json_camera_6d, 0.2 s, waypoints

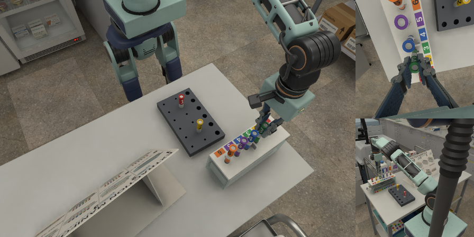R 240 27 682, -1 52 86, -56 -71 42, 14. Base. Camera 792, 0 -51 -86
{"arm": {"position": [0.240, 0.027, 0.682], "rotation": [-0.826, 0.479, -0.296, -0.563, -0.709, 0.425], "gripper": 0.014}, "base": [0.000, 0.000, 0.000]}

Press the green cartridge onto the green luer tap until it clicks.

{"arm": {"position": [0.240, 0.037, 0.700], "rotation": [-0.827, 0.481, -0.293, -0.563, -0.715, 0.415], "gripper": 0.000}, "base": [0.000, 0.000, 0.000]}
